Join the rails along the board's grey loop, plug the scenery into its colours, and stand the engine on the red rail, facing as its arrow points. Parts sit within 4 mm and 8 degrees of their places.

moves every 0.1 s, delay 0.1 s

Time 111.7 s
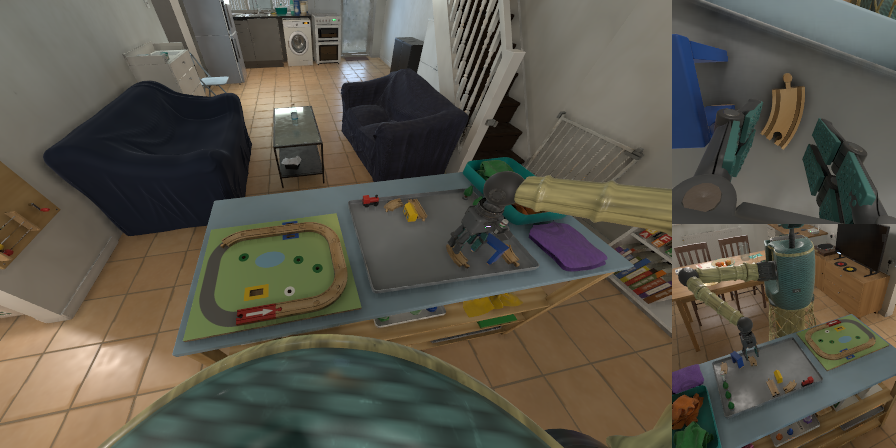C547 R604646366499600500402499482056e673544277

R500508499e500502502
hold
R499499501
hold
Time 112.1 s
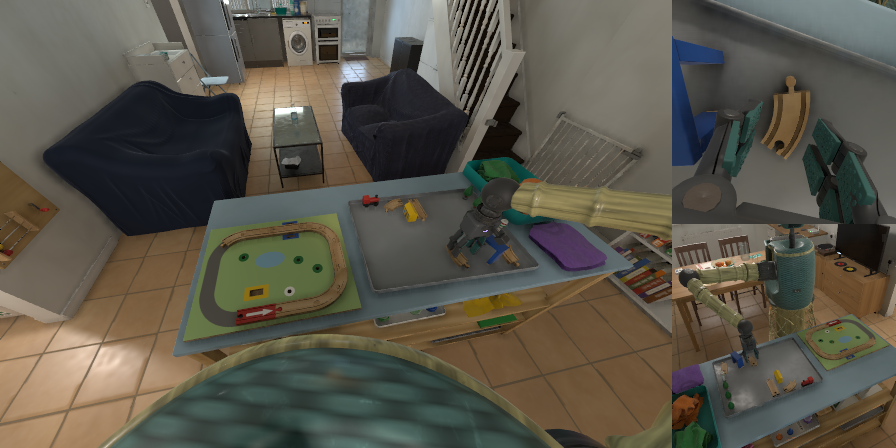C547 R605649366499600500402499482056e673546278

R498500500
R498505499500500499500
R498511500
R498514501
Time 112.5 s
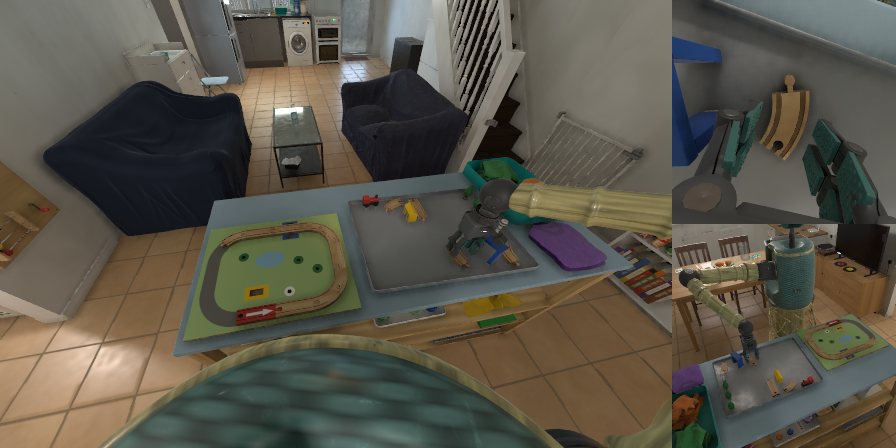C547 R604650366500600500402500482056e673546279

R498513500
R499510499
R500506500
R500503500
